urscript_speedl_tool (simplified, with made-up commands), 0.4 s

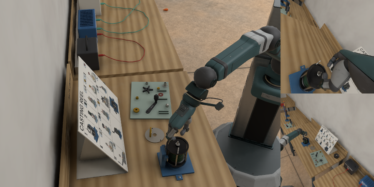R 134 818 688, -3 100 -2, -77 -4 -63, 14, tips 18 27 107, 17 68 108, 6 43 74. Base. Camera 969, 0 66 75, 100 0 0

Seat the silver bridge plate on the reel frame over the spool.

speedl(in_tool([0.000, 0.000, 0.000, 0.00, 0.00, 0.00]), a=5)
rq_move(82)
set_thumb([0.003, -0.088, 0.041])
set_index([-0.006, 0.084, 0.038])
set_middle([0.000, 0.000, 0.000])
set_base([0.000, 0.000, 0.000])
